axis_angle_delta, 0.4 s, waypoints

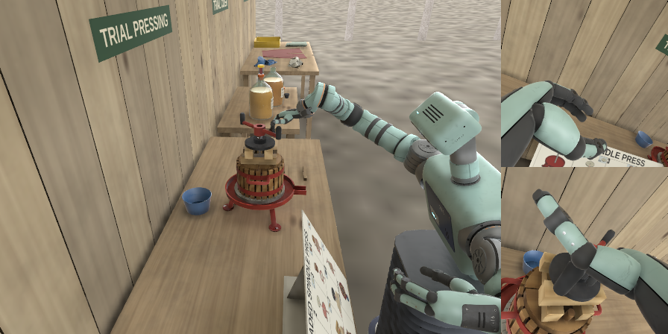R 627 -239 351, 26 11 -96, 81 -56 16, 30, tips 101 28 37, 17 71 105, 3 71 105. L 415 452 431, 33 -89 -31, -94 -35 0, 34, tips 13 -15 105, 20 -62 105, 6 -63 105. Base. Camera 614 827 816, 10 -87 -48, -99 -10 -2

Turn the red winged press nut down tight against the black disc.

right position: 8.3 2.3 -0.2; rotation: 0.66 -0.15 -0.74 2.4; gripper: 2.9; thumb: 0.0 0.1 -0.2; index: 0.1 -0.1 0.0; middle: 0.1 0.0 0.0
left position: 0.0 0.0 0.0; rotation: -0.98 0.20 -0.04 0.1; thumb: 0.0 0.0 0.0; index: 0.0 0.0 0.0; middle: 0.0 0.0 0.0
base: 0.0 0.0 0.0
